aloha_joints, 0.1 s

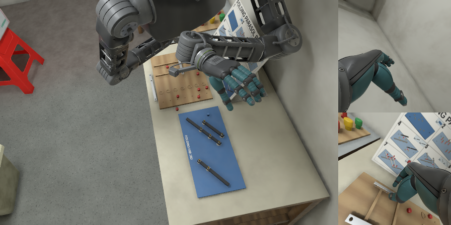R joints -23 14 -97 97 -47 -57 41, -129 149 50, -1 0 -100, 41 91 0, 10, tips 15 29 124, 16 65 125, 7 44 74, -10 40 66. L joints 53 -6 -80 111 -43 -104 65, 446 -154 505, 84 0 -55, -55 0 -84, 96, tips 15 12 123, 21 -106 124, 4 -106 125, -13 -107 122. Torso joints 535. Base. Camera 702 -471 1048, -52 25 -82, 57 82 -11
[0.922, -0.105, -1.404, 1.940, -0.744, -1.811, 1.129, 1.00, 0.015, 0.012, 0.123, 0.021, -0.106, 0.124, 0.004, -0.106, 0.125, -0.013, -0.107, 0.122, -0.399, 0.240, -1.697, 1.692, -0.829, -0.989, 0.719, 0.11, 0.015, 0.029, 0.124, 0.016, 0.065, 0.125, 0.007, 0.044, 0.074, -0.010, 0.040, 0.066, 0.535, 0.000, 0.000, 0.000]

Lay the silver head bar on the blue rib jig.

[0.923, -0.105, -1.404, 1.940, -0.743, -1.811, 1.129, 1.00, 0.015, 0.012, 0.123, 0.021, -0.106, 0.124, 0.004, -0.106, 0.125, -0.013, -0.107, 0.122, -0.386, 0.236, -1.706, 1.681, -0.825, -0.988, 0.732, 0.10, 0.015, 0.029, 0.124, 0.015, 0.066, 0.125, 0.006, 0.044, 0.074, -0.010, 0.040, 0.066, 0.535, 0.000, 0.000, 0.000]
